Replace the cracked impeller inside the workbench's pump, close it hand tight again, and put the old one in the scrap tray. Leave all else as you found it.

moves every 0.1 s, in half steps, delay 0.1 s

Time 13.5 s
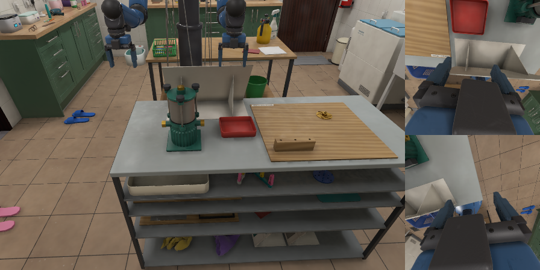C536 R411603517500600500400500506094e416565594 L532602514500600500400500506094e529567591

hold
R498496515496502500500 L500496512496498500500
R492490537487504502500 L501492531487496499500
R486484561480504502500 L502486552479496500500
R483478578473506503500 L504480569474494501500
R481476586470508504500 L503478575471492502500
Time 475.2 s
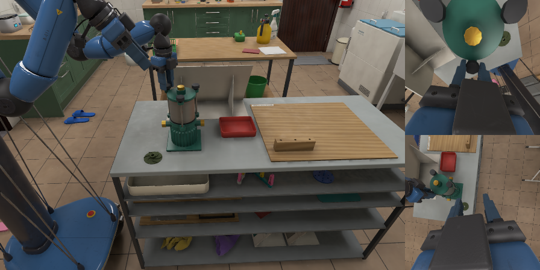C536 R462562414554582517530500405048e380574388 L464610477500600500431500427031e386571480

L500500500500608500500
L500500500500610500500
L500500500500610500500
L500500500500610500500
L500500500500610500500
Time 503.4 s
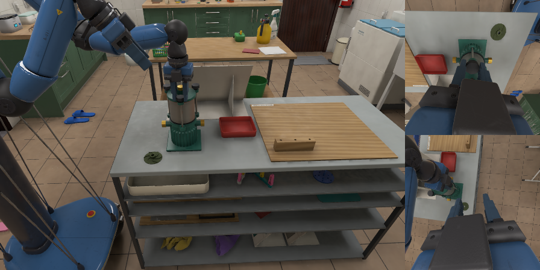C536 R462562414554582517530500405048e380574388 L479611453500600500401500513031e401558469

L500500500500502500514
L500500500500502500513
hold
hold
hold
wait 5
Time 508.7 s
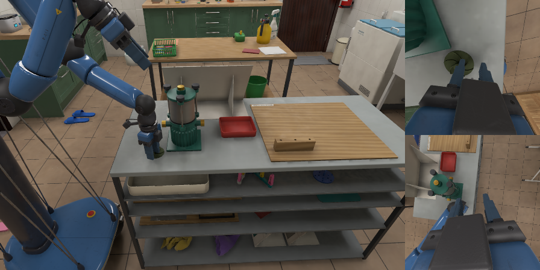C536 R461562414554582517530500405048e380574388 L449668441501600501464501407036e384570465

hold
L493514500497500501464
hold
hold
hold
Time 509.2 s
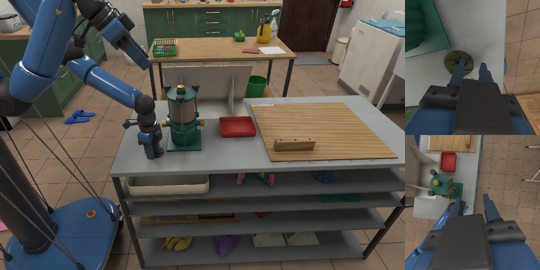C536 R462562414554582517530500405048e380574388 L449668441501600501464501407036e383571465

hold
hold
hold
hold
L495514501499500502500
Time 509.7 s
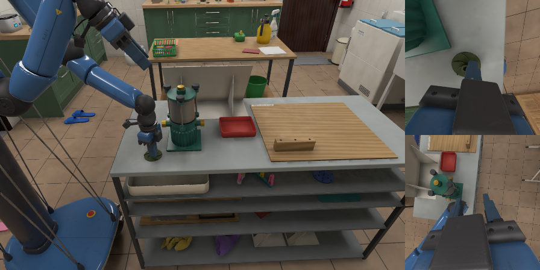C536 R462562414554582517530500405048e380574388 L449668441501600500464501407000e383571465

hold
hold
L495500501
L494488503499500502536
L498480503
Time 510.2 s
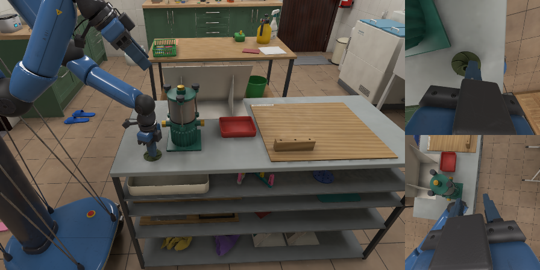C536 R462562414554582517530500405048e380574388 L448668441500600500464500407000e383571465

L497480510
L495480518
L492482523
L496490516
hold
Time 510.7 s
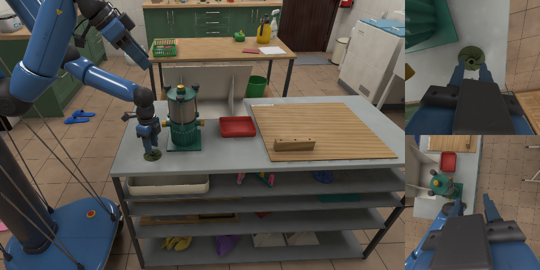C536 R462562414554582517530500405048e380574388 L447663445500600500464500407036e377575469

hold
hold
hold
hold
hold
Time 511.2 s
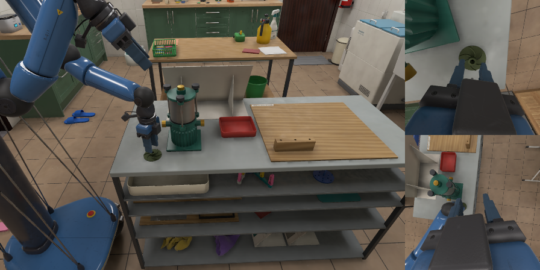C536 R462562414554582517530500405048e380574388 L447663445500600500464500407036e377575469

L500516500
L500534500
L498536499
L498526499
L500512500
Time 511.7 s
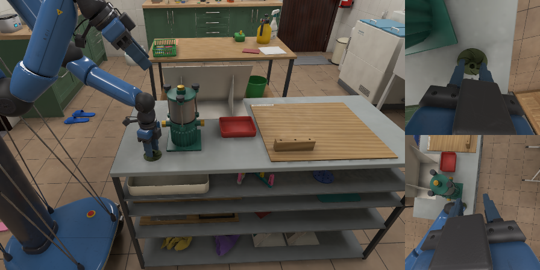C536 R462562414554582517530500405048e380574388 L447669445500600500464500407036e380573468

hold
hold
hold
L500500500500500500464
hold
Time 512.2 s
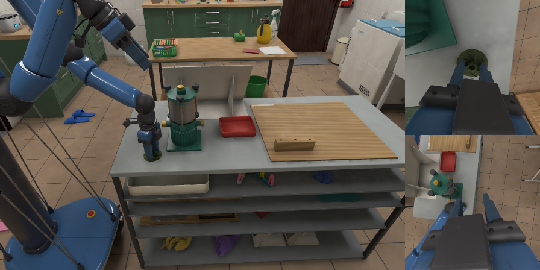C536 R462562414554582517530500405048e380574388 L447670445500600500464500407036e381573468

hold
hold
hold
hold
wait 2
R487514479501504503500 L492474493
